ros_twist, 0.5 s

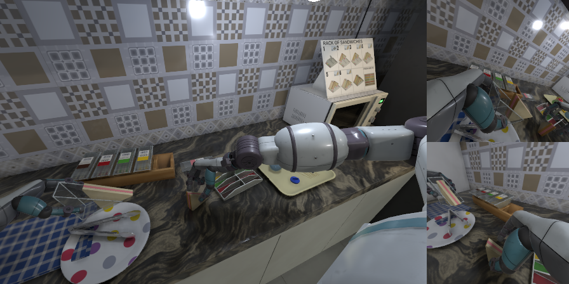R 559 -231 82, -8 51 -85, 99 15 0, 30, tips 21 23 153, 22 92 154, 9 54 92. L 664 98 167, -18 -82 -55, -98 21 1, 51, tips 22 -21 153, 30 -93 155, 6 -93 155. Base. Head -34 35. Camera 176 -50 595, 68 -46 -57, -56 -83 0

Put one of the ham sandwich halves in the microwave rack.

right_twist: {linear: {x: -0.003, y: 0.011, z: -0.011}, angular: {x: 0.00, y: 0.00, z: 0.00}}
right_gripper: {position: 0.022}
right_thumb: {thumb_x: 0.001, thumb_y: 0.005, thumb_z: -0.002}
right_index: {index_x: 0.001, index_y: -0.006, index_z: -0.001}
right_middle: {middle_x: -0.001, middle_y: 0.000, middle_z: -0.002}
left_twist: {linear: {x: 0.000, y: 0.000, z: 0.000}, angular: {x: 0.00, y: 0.00, z: 0.00}}
left_gripper: {position: 0.037}
left_thumb: {thumb_x: 0.000, thumb_y: 0.000, thumb_z: 0.000}
left_index: {index_x: 0.000, index_y: 0.000, index_z: 0.000}
left_middle: {middle_x: 0.000, middle_y: 0.000, middle_z: 0.000}
cmd_vel: {linear: {x: 0.000, y: 0.000}, angular: {z: 0.000}}
head: {pan: 0.00, tilt: 0.00}
